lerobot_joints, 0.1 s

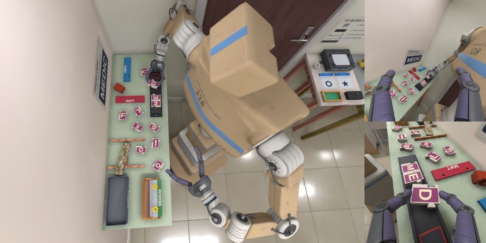R joints -52 52 -4 75 -14 39 105, 115 -452 71, 59 47 -66, 63 -77 1, 55, tips 0 -36 146, 0 36 146. L joints 9 48 -13 126 -51 26 165, 279 98 437, 3 -100 -7, -91 -6 42, 126, tips 0 75 146, 0 -74 147. Torso joints 737. Base. Camera 386 163 1258, -23 -24 -95, -84 54 7
{"right_j1.pos": -52.1, "right_j2.pos": 51.7, "right_j3.pos": -4.1, "right_j4.pos": 74.7, "right_j5.pos": -13.6, "right_j6.pos": 39.0, "right_j7.pos": 105.0, "right_grip.pos": 44, "right_thumb_x.pos": 0.0, "right_thumb_y.pos": -35.9, "right_thumb_z.pos": 145.8, "right_index_x.pos": 0.0, "right_index_y.pos": 35.6, "right_index_z.pos": 146.2, "left_j1.pos": 9.3, "left_j2.pos": 47.8, "left_j3.pos": -13.2, "left_j4.pos": 126.4, "left_j5.pos": -51.4, "left_j6.pos": 26.3, "left_j7.pos": 165.1, "left_grip.pos": 100, "left_thumb_x.pos": 0.0, "left_thumb_y.pos": 74.6, "left_thumb_z.pos": 146.0, "left_index_x.pos": 0.0, "left_index_y.pos": -74.1, "left_index_z.pos": 146.5, "t1.pos": 736.7, "forward.pos": 0.0, "left.pos": 0.0, "turn_left.pos": 0.0}

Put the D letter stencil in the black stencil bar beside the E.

{"right_j1.pos": -45.7, "right_j2.pos": 56.2, "right_j3.pos": -11.4, "right_j4.pos": 72.1, "right_j5.pos": -17.4, "right_j6.pos": 41.4, "right_j7.pos": 100.1, "right_grip.pos": 32, "right_thumb_x.pos": 0.0, "right_thumb_y.pos": -21.3, "right_thumb_z.pos": 142.7, "right_index_x.pos": 0.0, "right_index_y.pos": 14.6, "right_index_z.pos": 141.3, "left_j1.pos": 9.4, "left_j2.pos": 47.8, "left_j3.pos": -13.2, "left_j4.pos": 126.4, "left_j5.pos": -51.4, "left_j6.pos": 26.4, "left_j7.pos": 165.1, "left_grip.pos": 100, "left_thumb_x.pos": 0.0, "left_thumb_y.pos": 74.6, "left_thumb_z.pos": 146.0, "left_index_x.pos": 0.0, "left_index_y.pos": -74.1, "left_index_z.pos": 146.5, "t1.pos": 736.7, "forward.pos": -0.1, "left.pos": -0.1, "turn_left.pos": 0.0}
